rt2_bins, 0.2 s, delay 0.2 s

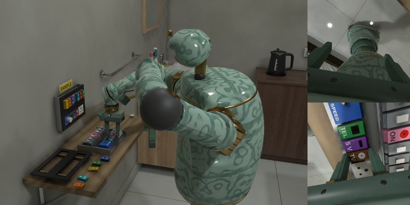R 388 -361 893, -1 -1 -100, 91 -40 -1, 41. L 278 122 1112, 0 0 -100, 0 -100 0, 110. Base. Camera 409 1041 1567, -14 -93 -35, -99 15 2

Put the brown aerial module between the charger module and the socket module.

0 128 128 128 128 128 128 126 128 128 128 128 128 128 0 128 128 128
